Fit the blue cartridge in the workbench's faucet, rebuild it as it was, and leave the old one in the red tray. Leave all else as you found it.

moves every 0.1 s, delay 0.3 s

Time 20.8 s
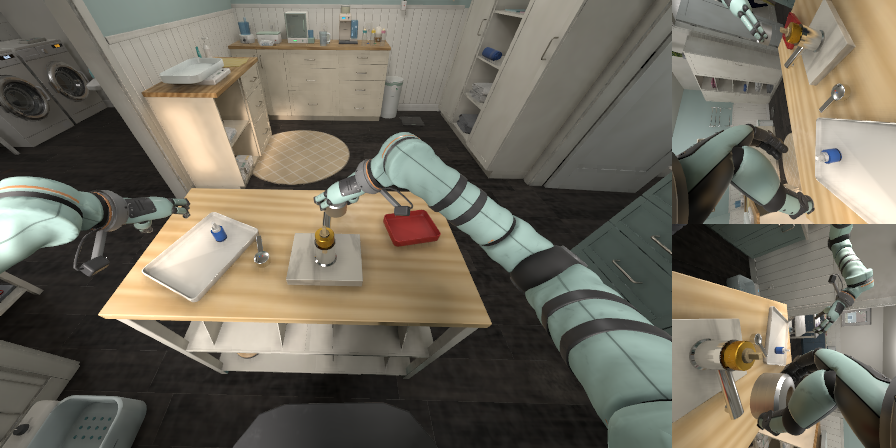C547 R501589350488583554403500477047t513510605i518570605m504570605e584578295 L408588333462582543425500433059t513497605i518425605m504425605e366562240

R530519541501508500500
R525532533501508500500
R518544524501508500500t501521497i500488499
R511551515501507499500
R507554507501507499500
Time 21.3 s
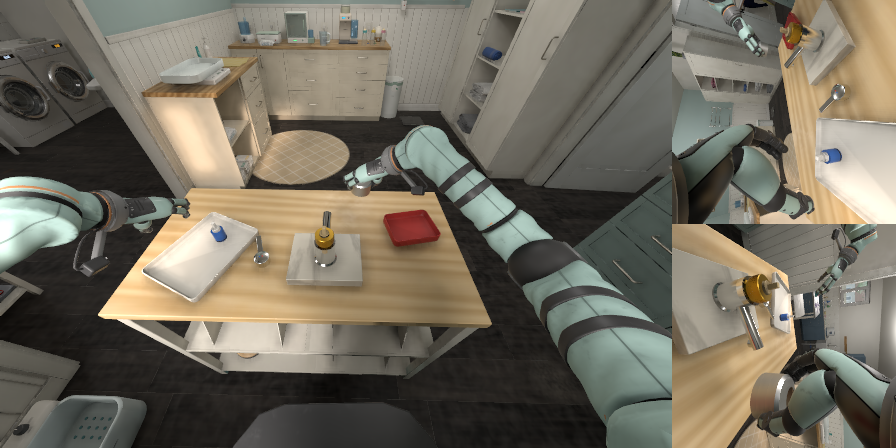C547 R518596375494583555400499491047t513510604i517570605m503570605e583577296 L408588333462582543425500433059t513497605i518425605m504425605e366562240

R504548503501506500500
R502541501501504500500
R501532499
R501521498
R501512499
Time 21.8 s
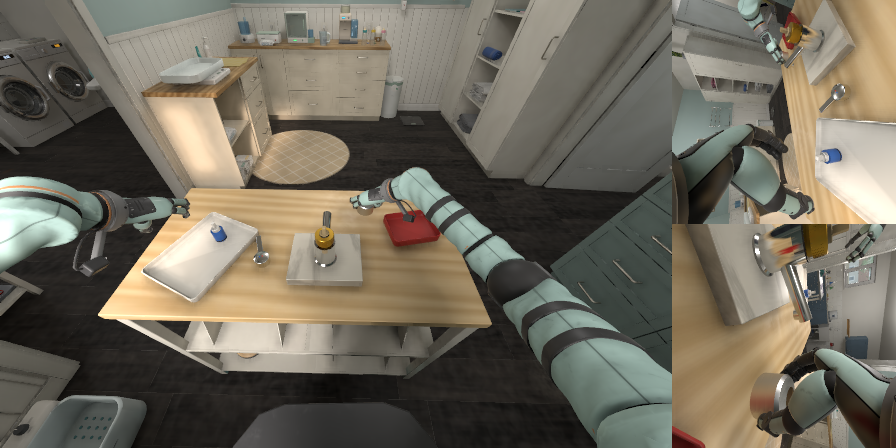C547 R523621381500583556400499502047t513509605i518570605m503569605e578587293 L408588332462582543425500433059t513497605i518425605m504425605e366562240

R500505499t500517498i499491499m501494499
Rt500506500i500497500m500498500
Rt500499500i500501500m500501500
Rt500499500i500501500m500501500
Rt500499500i500502500m500502500
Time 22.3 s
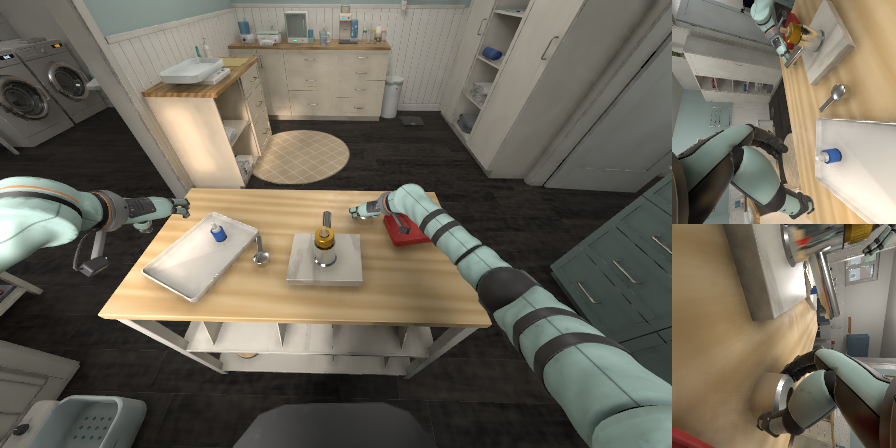C547 R523633382501583556400500503048t513509605i518570605m503569605e574591291 L408588333462582543425500433059t513497605i518425605m504425605e366562240

Rt500498500i500502500m500502500
Rt500494500i500506500m500506500
Ri500505500m500505500
Rt500497500i500503500m500503500
hold
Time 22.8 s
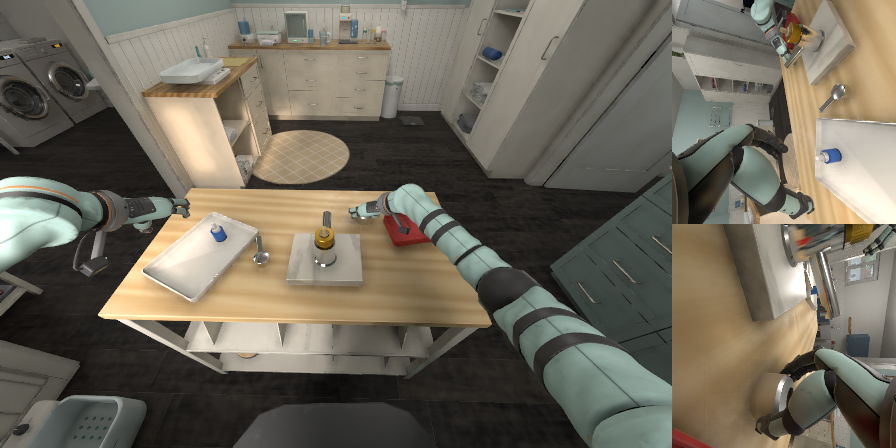C547 R523633382502583556400500503053t513507605i518572605m503572605e574591291 L408588333462582543425500433059t513497605i518425605m504425605e366562240

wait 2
R501492495
R501484492
R501478490
R500476490500501500500
R499478492499506501500
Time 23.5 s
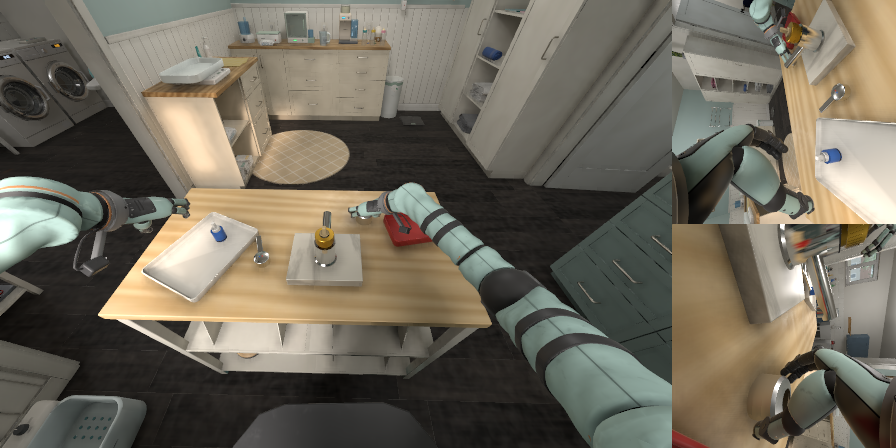C547 R523631380502583556400500503062t513502605i518577605m503576605e575591291 L408588333462582543425500433059t513497605i518425605m504425605e366562240

R498479495497513502500t500501500i500499500
R498475497495519503500t500503500i500497500m500499500
R496469496494525504500t500501500i500499500e496494505
R495464495493530504500t500503500i500497500m500498500e491493508
R494460494493533505500t500499500i500501500m500499500e486489511
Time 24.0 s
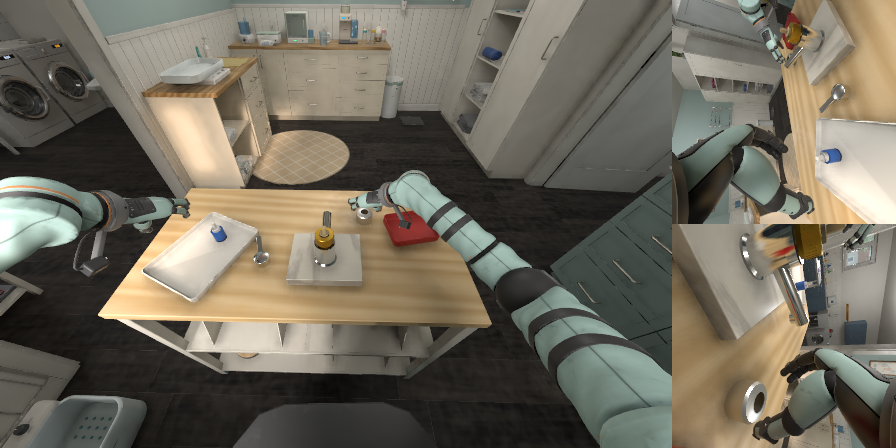C547 R523620377507584554401499514062t513502605i518576605m503576605e581589291 L408588333462582543425500433059t513497605i518425605m504425605e366562240

R492462492493535506500i500501500
R491466490494536507500t500499500m500501500
R488472485495536507500
R486477482496535508500t500499500i500499500m501500500
R484482479497535509500t500501500i500499500
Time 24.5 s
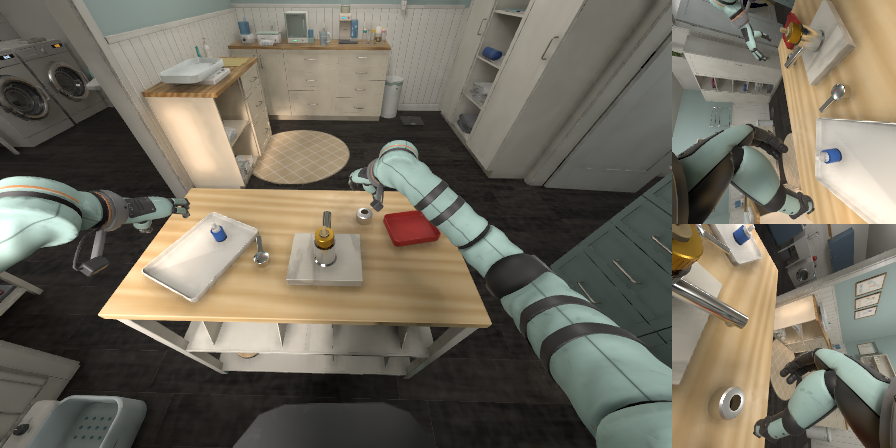C547 R519600373525592531429496571059t513503605i518575605m503575605e576584295 L408588333462582543425500433059t513497605i518425605m504425605e366562240

R481486475498535509500
R479491471499535509500t500501500e462502499
R480495471499533508500m499500500e471495501
R487496482500520504500e493483508
R495498493500507501500e517468515
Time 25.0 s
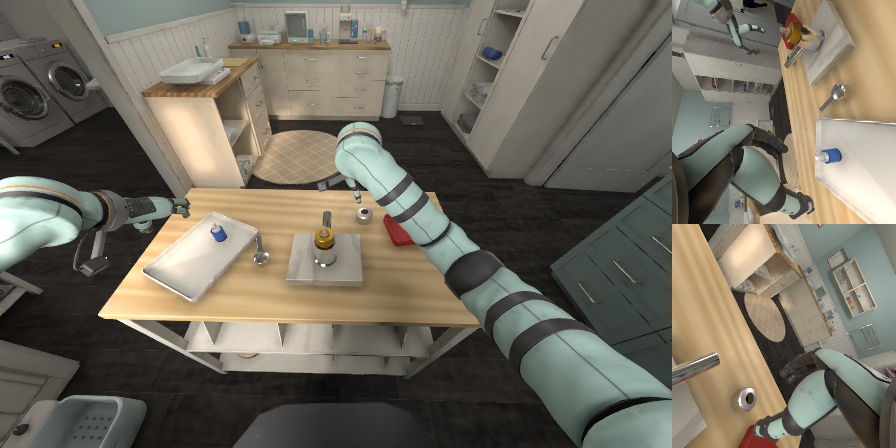C547 R510590362521597508490494599058t513504605i518575605m504575605e559585297 L408588333462582543425500433059t513497605i518425605m504425605e366562240

Ri500501500e526458517
Re525452515
Re520449511
R501498498498499501500e514447507
R501498498e508447504
